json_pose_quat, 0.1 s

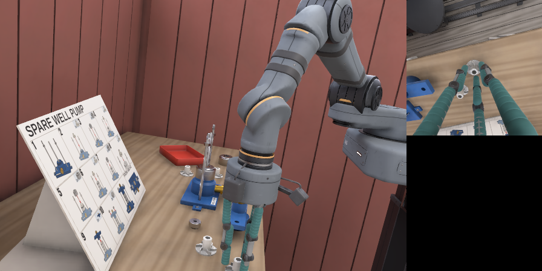R 430 400 29, 0 0 -100, -49 87 0, 33. Base. Camera 461 1018 410, 11 -97 -23, -98 -14 13
{"arm": {"position": [0.430, 0.400, 0.029], "rotation": [0.001, 0.254, -0.967, 0.000], "gripper": 0.033}, "base": [0.000, 0.000, 0.000]}

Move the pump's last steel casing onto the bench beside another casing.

{"arm": {"position": [0.430, 0.400, 0.035]}}
